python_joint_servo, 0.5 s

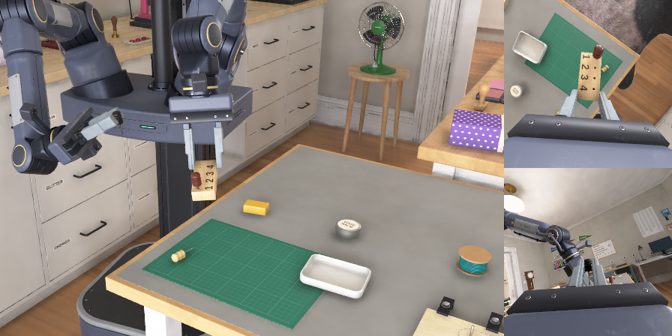R joints -19 81 -5 71 116 93 43, 535 192 1019, 5 86 50, 97 8 -24, 15. L joints 8 24 -4 101 142 -41 30, 500 358 947, 22 16 -96, 33 -94 -8, 39. Torso joints 518. Camera 1397 751 1376, -86 -29 -41, -33 94 2
right.servo_j([-0.337, 1.407, -0.091, 1.245, 2.024, 1.630, 0.744])
right.gripper.move(0.015)
left.servo_j([0.145, 0.426, -0.076, 1.756, 2.486, -0.711, 0.527])
left.gripper.move(0.039)
torso.move(0.518)

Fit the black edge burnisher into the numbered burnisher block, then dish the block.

right.servo_j([-0.472, 1.516, -0.020, 1.048, 2.121, 1.464, 0.759])
right.gripper.move(0.000)
left.servo_j([0.259, 0.292, 0.075, 1.782, 2.627, -0.794, 0.059])
left.gripper.move(0.000)
torso.move(0.516)
